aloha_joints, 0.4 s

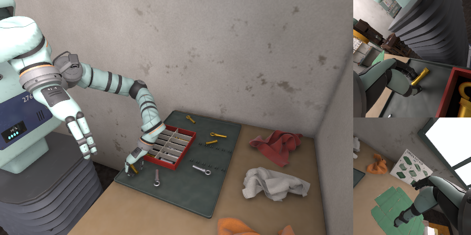R joints 140 57 -97 115 -119 109 -107, 436 -99 1183, 0 0 -100, 89 -45 0, 81, tips 13 -10 103, 18 89 104, 3 90 105. L joints 45 51 -52 105 122 -89 -45, 366 138 816, 0 0 -100, 53 85 0, 23, tips 12 -21 104, 20 -57 105, 5 -57 105. Torso joints 243. Camera 734 -326 1439, -30 77 -56, 94 34 -4
[0.787, 0.897, -0.902, 1.841, 2.123, -1.551, -0.794, 0.28, 0.012, -0.021, 0.104, 0.020, -0.057, 0.105, 0.005, -0.057, 0.105, 2.437, 0.997, -1.685, 2.008, -2.069, 1.895, -1.868, 1.00, 0.013, -0.010, 0.103, 0.018, 0.089, 0.104, 0.003, 0.090, 0.105, 0.243]

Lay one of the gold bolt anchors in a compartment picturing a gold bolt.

[0.785, 0.896, -0.902, 1.838, 2.120, -1.550, -0.796, 0.15, 0.012, -0.026, 0.104, 0.020, -0.051, 0.105, 0.005, -0.050, 0.105, 2.437, 0.997, -1.685, 2.007, -2.068, 1.895, -1.869, 1.00, 0.013, -0.010, 0.103, 0.018, 0.089, 0.104, 0.003, 0.090, 0.105, 0.243]
